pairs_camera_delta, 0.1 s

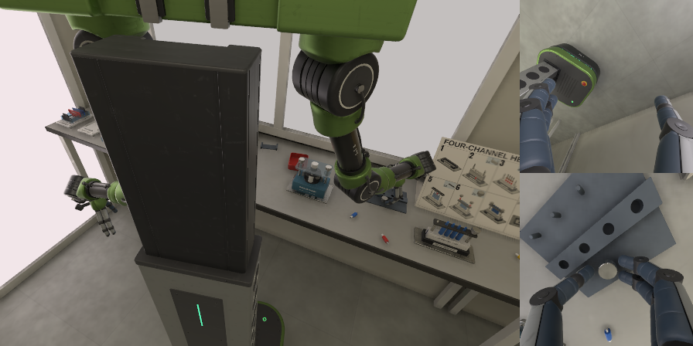R 527 103 1158, -3 78 63, 56 53 -63, 31, tips 0 -24 145, 12 24 146, -12 23 146. L -620 200 1153, 19 81 55, -31 -48 82, 126, tips 0 75 145, 12 -74 147, -12 -74 147. Base. Camera 1663, 4 -78 -63

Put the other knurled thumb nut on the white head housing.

R: grip=-10 thumb thumb_x=+0 thumb_y=+5 thumb_z=+0 index index_x=+0 index_y=-5 index_z=+0 middle middle_x=+0 middle_y=-5 middle_z=+0 | L: position x=+0 y=+0 z=+0 | base forward=+0 left=+0 turn_left=+0.0
